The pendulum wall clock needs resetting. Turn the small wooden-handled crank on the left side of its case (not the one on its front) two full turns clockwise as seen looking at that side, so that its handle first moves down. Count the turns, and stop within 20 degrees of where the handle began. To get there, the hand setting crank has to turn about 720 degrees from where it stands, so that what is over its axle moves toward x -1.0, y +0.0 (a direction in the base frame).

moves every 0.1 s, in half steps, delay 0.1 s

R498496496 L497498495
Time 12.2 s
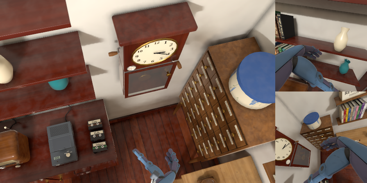C568 R524715279473552581590544502116t515473639i523611642m506611642r489611637e570761166 L374713282552560561572509431116t515527639i523389642m506389642r489389637e266751200

R498496496
Rr500488501 L498496496
Rr499450491 L498496496
Ri501500500r500428464
Rr502440437
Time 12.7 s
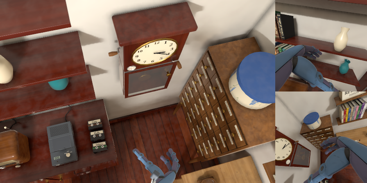C568 R524715280473552581590544502116t515473639i523611642m506611642r489559626e570761166 L374713282552560561572509431116t515527639i523389642m506389642r489389637e266751201

Rr502472446
hold
Rr501500492
hold
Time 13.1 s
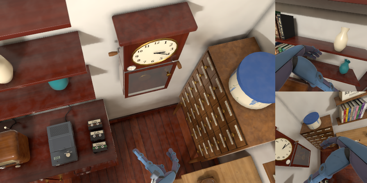C568 R524715280473552581590544502116t515473639i524611642m506611642r491531572e570761166 L374713282552560561572509431116t515527639i523389642m506389642r489389637e266751201

R496498500501500497500t500503501i500496500m500496500
R492500507502498495500t500507502i500493500m500493500
R486502519504494486500t500509502i500491500m500490500
R479506532505490481500t500511502i500490500m500490500
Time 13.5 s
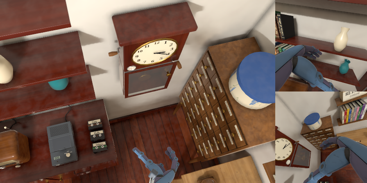C568 R523715282474552581592540504110t515479640i524603642m506604642r491531571e570761167 L374713282552560561572509431116t515527639i523389642m506389642r489389637e266751201

R472512545508486473500t500509503i500490500m500489500
R468514554509484467500t500510502i500489500m500489500
R467514560510484465500t500511500i500489500m500489500
R465514561511484466500t500511499i500489500m500490500
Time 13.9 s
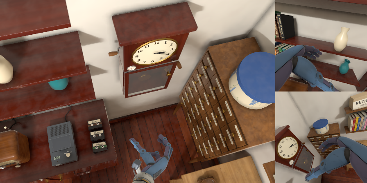C568 R518719294477553581597518516081t515493644i524589642m506589642r491531571e570760172 L374713282552560561572509431116t515527639i523389642m506389642r489389637e266751201

R464514559511484466500i500490500m500490500
R467514560510484465500t500502500i500495500m500495500
R467514560510484465500t500503498i500496500m500496500
R467514560511484466500t500505499
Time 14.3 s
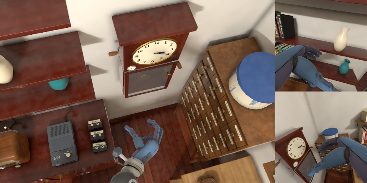C568 R511722307481553583596492528068t515498643i524580642m506581642r491531571e569759178 L374713282552560561572509431116t515527639i523389642m506389642r489389637e266751200

R468512561511482466500t500505500
R468514561509482467500e504504541
R469512560509484467500t500500499i500499500m500499500
R468512559511484466500t500504501i500497499m500497499r500500498
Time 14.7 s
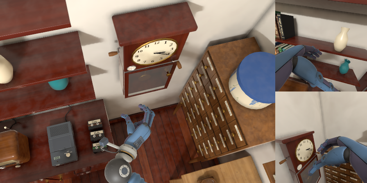C568 R505726321483552584587467538061t515503643i524579642m506579642r491531571e569758185 L374713282552560561572509431116t515527639i523389642m506389642r489389637e266751200

R467512560510482465500t500501500i500501500m501500500r500500499
R467512560510482465500i500501500m500501500
R468510561511484466500r500500501
R469510563511484466500
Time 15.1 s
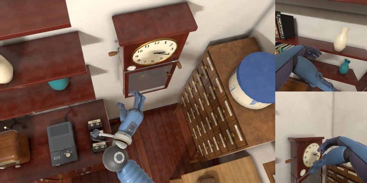C568 R498729335486550585570444544060t515504643i524579642m506579642r491531570e567756193 L374713282552560561572509431116t515527639i523389642m506389642r489389637e266751200

R470510562511482466500
R470510562511482466500
R472510561511484466500
R470510562511484466500
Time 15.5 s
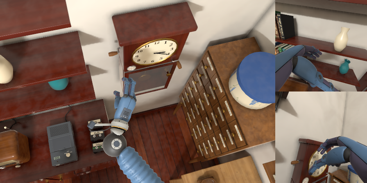C568 R493732349488547587548426547060t515504643i524579642m506579642r491531571e566755201 L374713282552560561572509431116t515527639i523389642m506389642r489389637e266751200

R470508562511482466500
R471506564511482466500
R474506565510482465500
R476504564510484465500
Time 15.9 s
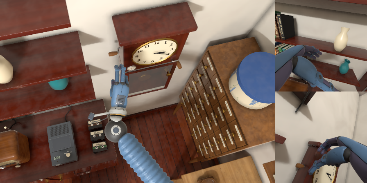C568 R487734363489544589521414546060t515504643i524579642m506579642r491531571e563755210 L374713282552560561572509431116t515527639i523389642m506389642r489389637e266751200

R477502558510484469500
R479500553510486472500
R484498541506488478500
R488496525504492486500
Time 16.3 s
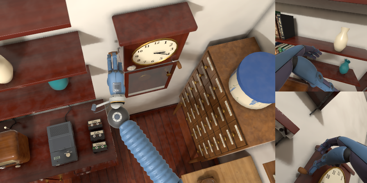C568 R483735376489542590499409542060t515504643i524579642m506579642r491531571e560754219 L374713282552560561572509431116t515527639i523389642m506389642r489389637e266751200

R494496510503496494500
hold
hold
hold
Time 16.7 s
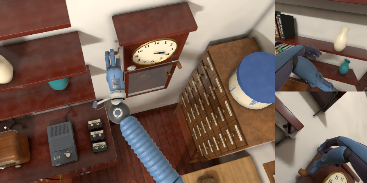C568 R483735377488541590495409541060t515504643i524579642m506579642r491531571e560755221 L374713282552560561572509431116t515527639i523389642m506389642r489389637e266751200

hold
hold
hold
R497492495
R495490491
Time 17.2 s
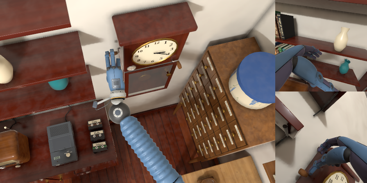C568 R483735378488541590495409541060t515504643i524579642m506579642r491531571e560755221 L374713282552560561572509431116t515527639i523389642m506389642r489389637e266751200

hold
hold
hold
hold
R497500504t500504500i500497500m500497500
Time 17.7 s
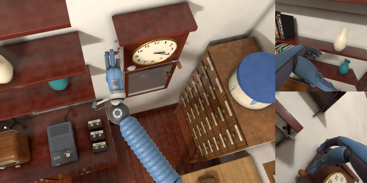C568 R482734377488541590495409541060t515504643i524579642m506579642r491531571e560755220 L374713282552560561572509431116t515527639i523389642m506389642r489389637e266751200

R497508511t500505500i500495500m500495500
R496520523t500505500i500495500
R496532534t499504500i500495500m500495500
R494542542t499503501i500499500m500499500
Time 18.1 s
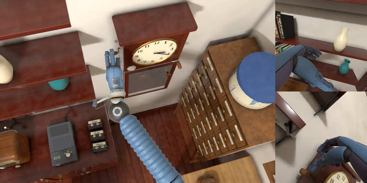C568 R482738381488541590495409541048t516511644i524574642m506574642r491531571e560757226 L374713282552560561572509431116t515527639i523389642m506389642r489389637e266751200

R494546547502500499500t500511501i499495499m500495499r500500498
R493546545t500499500i500498500m500498500r499500500
R494548542t500504500i500497500m500497500r500500499e511548560
R495546537t500494499i500501501m500500501r500500501e515560560
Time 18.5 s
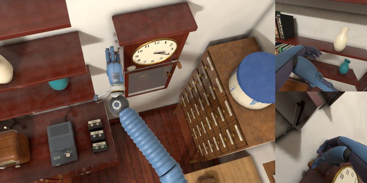C568 R481748391489541591495409540039t515516645i524570642m506570642r491531570e561764236 L374713282552560561572509431116t515527639i523389642m506389642r489389637e266751200

R497544531t500500499i500499500m500499500e518566557
R495534519t500503500i500496500m500496500e516560546
R498520508t500509500i500492500m500492500e516548532
R497506499t500510500i500490500m500490500e510528518
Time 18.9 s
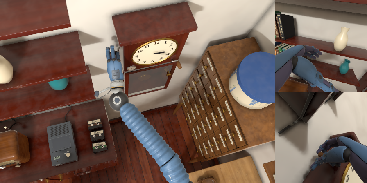C568 R481757398489541591495409540035t515518644i524567642m506567642r491531570e564775245 L374713282552560561572509431116t515527639i523389642m506389642r489389637e266751200

Rt500505500i500493500m500490500
Rt500505500i500495500m500495500
Ri500499499m500499499
Rt501514500i499494498m500496498r500500498
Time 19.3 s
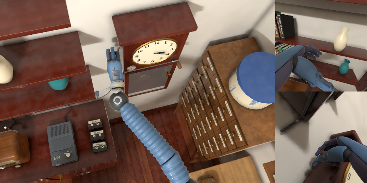C568 R481758398489540591495409540017t515526644i524558642m506557642r491531570e565776246 L374713282552560561572509431116t515527639i523389642m506389642r489389637e265751200

Rt500501500i500498500m500498500r500500501
Rt500507499i500496499m500496499r500500499
Rt499494499i501501501m500501501r500500501
hold
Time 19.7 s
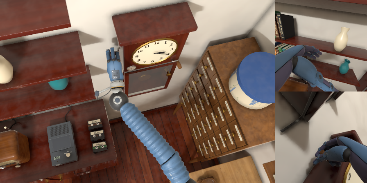C568 R481758398488540591495409540006t515533644i523554641m506554641r491531570e565777246 L374713282552560561572509431116t515527639i523389642m506389642r489389637e266751200

R497498495t500494500
R497504495t500497500e507522512
R496516497e514546525
R497524504e516562532
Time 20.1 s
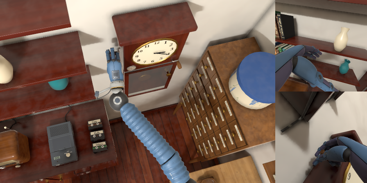C568 R480759398489540591495409540013t515528644i524556642m506555642r491531570e566781248 L374713282552560561572509431116t515527639i523389642m506389642r489389637e266751200

R496524514i499499500e512568542
R494520522e503564546
R492508527e494544542
R489498529e485522536
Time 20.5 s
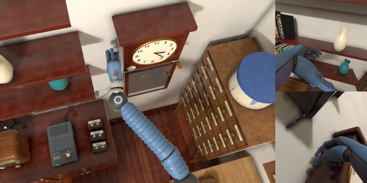C568 R480765402489541591495409541012t515528644i523556642m506555642r491531570e567792256 L375713282552560561572509431116t515527639i523389642m506389642r489389637e266751200

R487484526i500499500e481504529
R488476523
R492468518
R497466515
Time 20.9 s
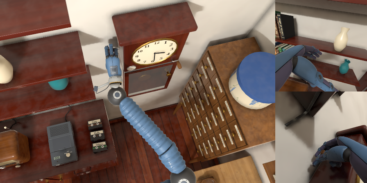C568 R478762407489540591495408540013t515527644i523555642m506555642r491531569e563791260 L374713282552560561572509431116t515527639i523389642m506389642r489389637e265751200

R498462505i500501500r500501501
R500460496
R500462484t500502500
R501462477r500499500
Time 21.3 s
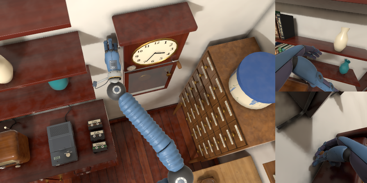C568 R478756409489540591495409540014t515527644i523556642m506555642r491532571e562787259 L375713282552560561572509431116t515527639i523389642m506389642r489389637e266751200

R502470471t499502500
R504478466
R507490462
R508502461t500502500i500499500
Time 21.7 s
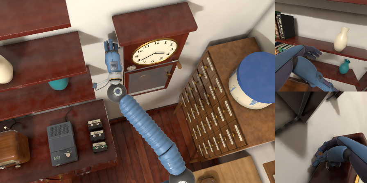C568 R479751404488540591495408540015t514527644i524556642m506558643r491531571e564786256 L374713282552560561572509431116t515527639i523389642m506389642r489389637e266751200

R508512466
R506518469t501500500m501498500e520528491
R504524477t500499500m501498500e517530498
R499530487t500499500
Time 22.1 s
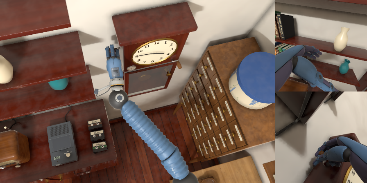C568 R481755397489540591495409540013t515528644i524556643m506556643r491531571e568791253 L374713282552560561572509431116t515527639i523389642m506389642r489389637e266751200

R496532497i500498499m500498499
R496532505
R493526513
R490520519
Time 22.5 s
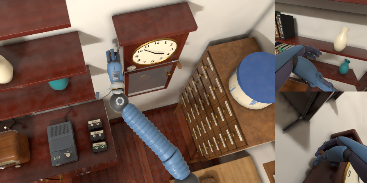C568 R481762398489540591495409540014t515528644i524558643m507555642r491531571e569794254 L374713282552560561572509431116t515527639i523389642m506389642r489389637e266751200

R489514526i499496499m499499499
R489504529m499501500
R490490528e480494525
R489482526i500501500m500501501r500501500
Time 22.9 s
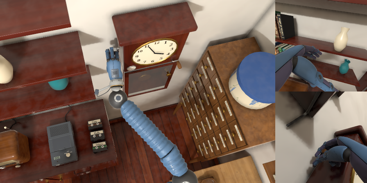C568 R479765404489541591495409540011t515528644i523554642m506555641r491531571e566793258 L374713282552560561572509431116t515527639i523389642m506389642r489389637e266751200

R491472521
R494466517
R499464510
R500460500
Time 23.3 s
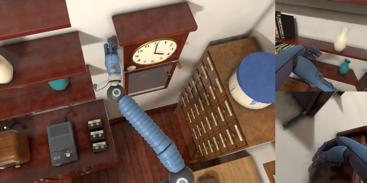C568 R477760409489540591495408540015t515526644i523555642m506555642r491532571e562789260 L374713282552560561572509431116t515527639i523389642m506389642r489389637e266751200

R500460488t500503500
R500460479
R502466474
R503474469t500503500
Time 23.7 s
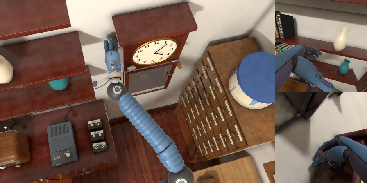C568 R478754407488540591495409540014t515526644i523555642m506555642r491532571e562786258 L374713282552560561572509431116t515527639i523389642m506389642r489389637e266751200

R506486465e516510487
R507496464t500504499
R508508466t500502499i500499500
R508516468t500499500m500498499
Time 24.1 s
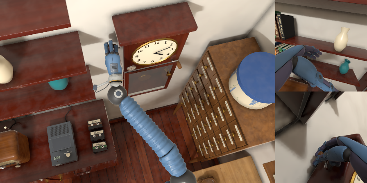C568 R480752401489540591495409540012t515530644i524556642m506556643r491532571e566788254 L374713282552560561572509431116t515527639i523389642m506389642r489389637e266751200

R504524477
R499526487i500498500
R497520495
R497512499
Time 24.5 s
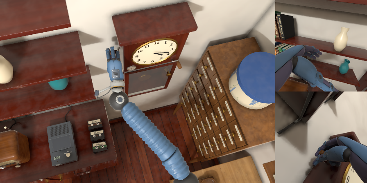C568 R481757398489540591495408540012t515528644i524556643m506555642r491532571e569791253 L374713282552560561572509431116t515527639i523389642m506389642r489389637e266751200

R497504499m500501500
hold
Ri499499499
hold
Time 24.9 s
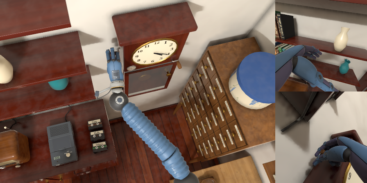C568 R481759398489541591495409540013t515528644i524555643m506556642r491532571e569792253 L374713282552560561572509431116t515527639i523389642m506389642r489389637e266751200

hold
Rt500496500i500502500m500503500
Rt500493500i500507500m500506500
Rt500490500i500512500m500509500
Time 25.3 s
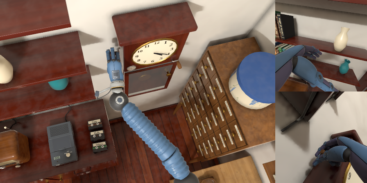C568 R481759398489541591495409540018t515525644i523558642m506559642r491532571e569792253 L374713282552560561572509431116t515527639i523389642m506389642r489389637e266751200

Rt500489500i500512500m500510500
Ri500507500
Rt500495500
hold
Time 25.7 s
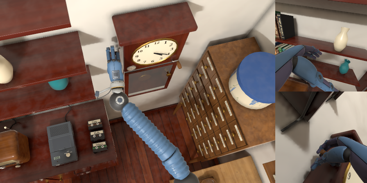C568 R481759398489540591495409540040t515514644i523569642m506569642r491532571e569792253 L374713282552560561572509431116t515527639i523389642m506389642r489389637e266751200

hold
R499490494t500496500i500503500m500504500
R499482489t500493499i500507500m500507500
R501470477t500490499i500509500m500510500
R504458457t500489498i500510500m500510500
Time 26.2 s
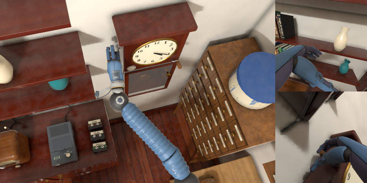C568 R481757397488540591495409540050t515509644i523574642m506574642r491532571e569791252 L374713282552560561572509431116t515527639i523389642m506389642r489389637e266751200

R509450438t500491499i500508500m500508500e517500472
R511450425e522508470
R513454420e526512465
R514458417e527514462
